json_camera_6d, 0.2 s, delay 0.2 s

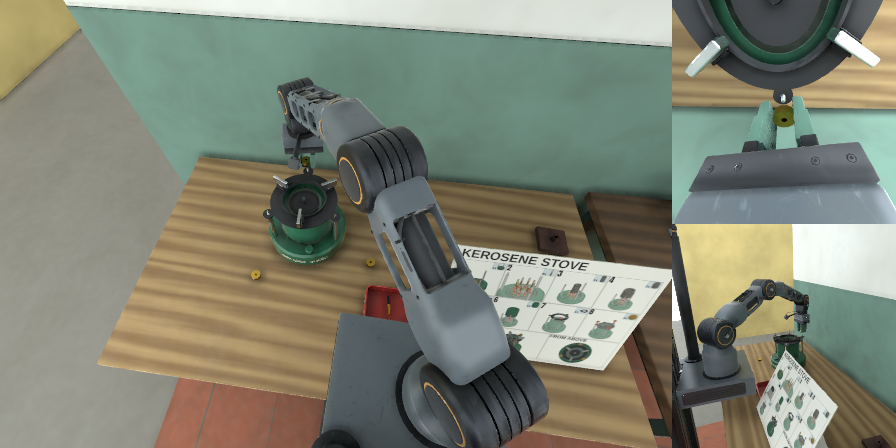R -79 -169 813, 1 53 85, -100 6 -2, 23. Base. Head 9 58. Camera 820, 0 -52 -85
{"arm": {"position": [-0.079, -0.169, 0.813], "rotation": [0.060, 0.849, -0.525, -0.998, 0.057, -0.023], "gripper": 0.023}, "base": [0.000, 0.000, 0.000], "head": [0.160, 1.019]}

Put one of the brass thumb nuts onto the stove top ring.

{"arm": {"position": [-0.078, -0.162, 0.823], "rotation": [0.056, 0.850, -0.525, -0.998, 0.053, -0.022], "gripper": 0.000}, "base": [0.000, 0.000, 0.000], "head": [0.160, 1.018]}
